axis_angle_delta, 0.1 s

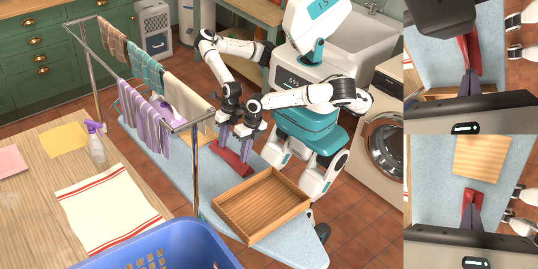R 457 -87 932, 15 -2 -99, -99 -1 -15, 2. L 463 44 946, 14 -1 -99, -98 10 -15, 2. Base. Camera 1356 843 2102, -49 -58 -66, -76 65 -1

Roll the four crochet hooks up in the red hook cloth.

right position: -1.5 0.1 -0.5; rotation: -0.35 -0.94 -0.01 0.8; gripper: 0.3
left position: -1.4 0.1 -0.8; rotation: -0.17 -0.99 0.00 1.1; gripper: 0.3
base: 0.0 0.0 0.0
